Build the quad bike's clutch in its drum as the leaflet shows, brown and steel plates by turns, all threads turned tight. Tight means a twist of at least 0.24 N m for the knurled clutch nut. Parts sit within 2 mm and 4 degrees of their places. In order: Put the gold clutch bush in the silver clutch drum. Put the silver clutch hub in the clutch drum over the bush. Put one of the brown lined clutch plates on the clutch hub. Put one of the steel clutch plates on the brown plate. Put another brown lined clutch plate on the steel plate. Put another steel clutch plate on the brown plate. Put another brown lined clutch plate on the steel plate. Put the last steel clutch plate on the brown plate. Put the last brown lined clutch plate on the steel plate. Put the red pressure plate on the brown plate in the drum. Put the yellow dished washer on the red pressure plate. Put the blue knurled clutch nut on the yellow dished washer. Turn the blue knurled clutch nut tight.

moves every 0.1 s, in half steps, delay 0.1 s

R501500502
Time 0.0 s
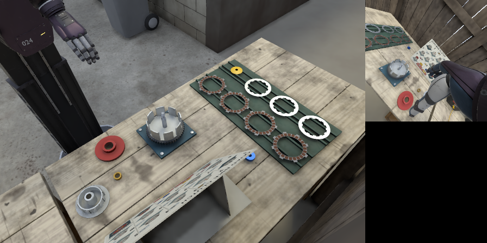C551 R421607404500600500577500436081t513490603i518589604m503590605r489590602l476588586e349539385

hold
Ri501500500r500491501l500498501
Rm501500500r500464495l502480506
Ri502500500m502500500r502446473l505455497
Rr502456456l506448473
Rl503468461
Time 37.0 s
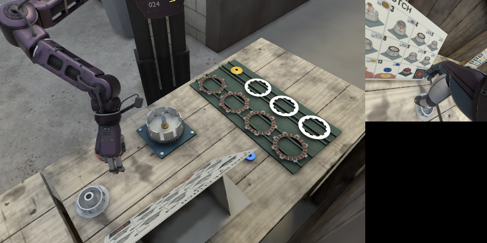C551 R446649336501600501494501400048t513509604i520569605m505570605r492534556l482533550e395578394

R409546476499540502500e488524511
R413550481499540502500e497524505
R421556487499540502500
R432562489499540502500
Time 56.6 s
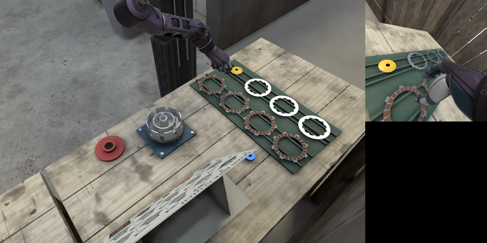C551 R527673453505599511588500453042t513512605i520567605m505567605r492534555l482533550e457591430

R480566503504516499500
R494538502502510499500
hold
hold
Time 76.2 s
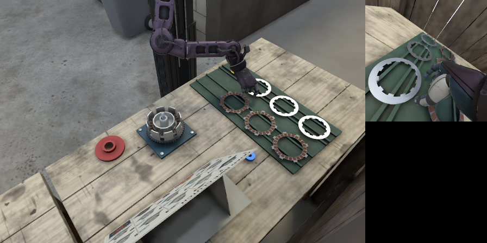C551 R558690438512599509554501416030t513509605i518570605m505534554r492532550l482532546e473635453

R501510504
R503504503
R505502502
R508500506
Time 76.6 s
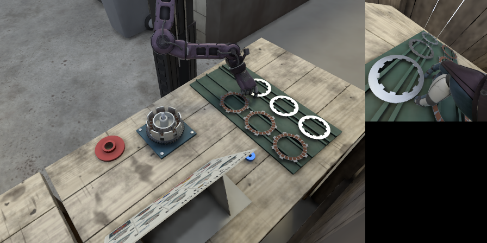C551 R559693438512599509554501416030t513509605i518570605m505534554r492532550l482532546e474635453

R512498509
R513498512
R515500512
R510500509
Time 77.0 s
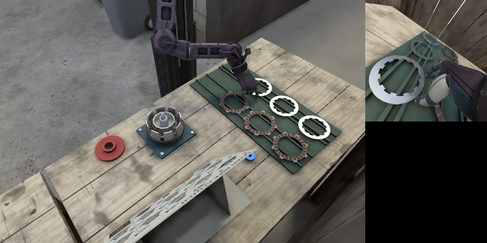C551 R560693440512599509554501416030t512509605i518570605m505534554r492532550l482532546e475636454

hold
R498492501
R497484499
R501474502
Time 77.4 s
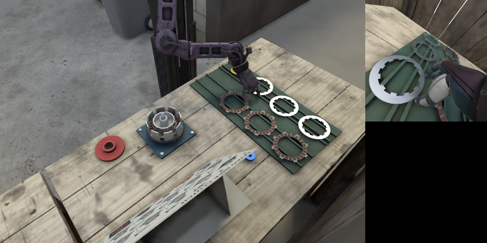C551 R562693440512599509554501416030t512509605i518570605m505534554r492532550l482532546e476637454

R512470509
R529476522500502500500
R541488532500506500500
R549496538498508501500
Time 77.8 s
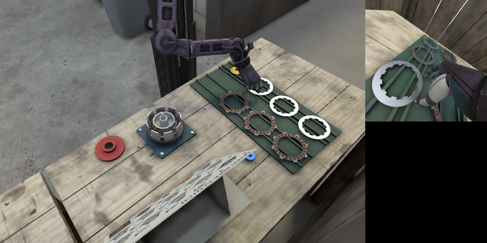C551 R563688442512599509554501416030t512509605i518570605m505534554r492532550l482532546e478637454

R547498538498508501500
R530498525
R512498511
hold
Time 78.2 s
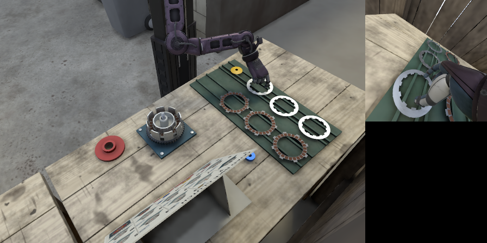C551 R572687448512599508550501413030t512509605i518570605m505534554r492532550l482532546e486641459

hold
hold
hold
R501504504
